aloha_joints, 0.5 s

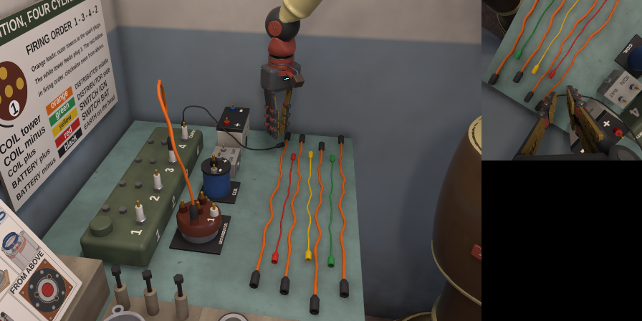R joints 69 29 31 83 1 37 30, 247 -570 885, 0 1 -100, 98 -18 0, 22. Torso joints 268. Base. Camera 969 184 1471, -51 -65 -55, -78 62 0
[1.211, 0.513, 0.534, 1.445, 0.009, 0.654, 0.531, 0.17, 0.268, 0.000, 0.000, 0.000]

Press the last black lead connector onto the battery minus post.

[1.236, 0.550, 0.534, 1.412, -0.002, 0.642, 1.481, 0.17, 0.268, 0.000, 0.000, 0.001]
